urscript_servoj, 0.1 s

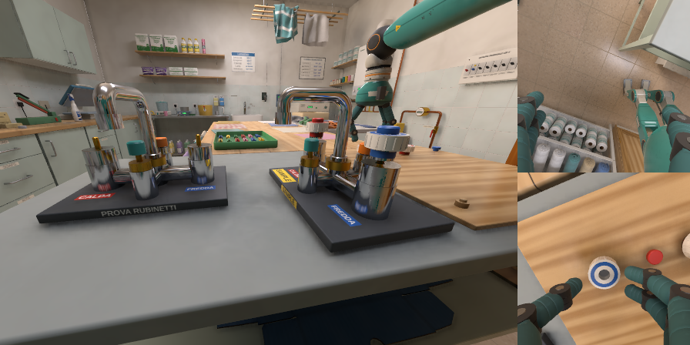R joints 104 91 -100 64 -70 79 -62, 495 -596 927, -1 -3 -100, -60 -80 3, 47, tips 0 -33 145, 12 31 146, -12 31 147. L joints 99 118 -49 124 -56 105 -51, 301 380 1116, 0 0 -100, 0 -100 0, 126, tips 0 75 145, 12 -74 147, -12 -74 147. Torso joints 434. Base. Head -30 20. Camera 184 -46 1011, 81 -47 -34, -50 -87 0
servoj([1.8142, 1.5906, -1.7486, 1.1100, -1.2177, 1.3779, -1.0758]) # right
rq_move(161) # right
set_thumb([0.000, -0.033, 0.145]) # right
set_index([0.012, 0.031, 0.146]) # right
set_middle([-0.012, 0.031, 0.147]) # right
servoj([1.7336, 2.0519, -0.8535, 2.1601, -0.9730, 1.8380, -0.8904]) # left
rq_move(0) # left
set_thumb([0.000, 0.075, 0.145]) # left
set_index([0.012, -0.074, 0.147]) # left
set_middle([-0.012, -0.074, 0.147]) # left
set_torso([0.434])
set_base([0.000, 0.000, 0.0000])
set_head([-0.5231, 0.3488])

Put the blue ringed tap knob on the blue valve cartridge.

servoj([1.7746, 1.5773, -1.7498, 1.1073, -1.2077, 1.3368, -1.0776]) # right
rq_move(160) # right
set_thumb([0.000, -0.032, 0.145]) # right
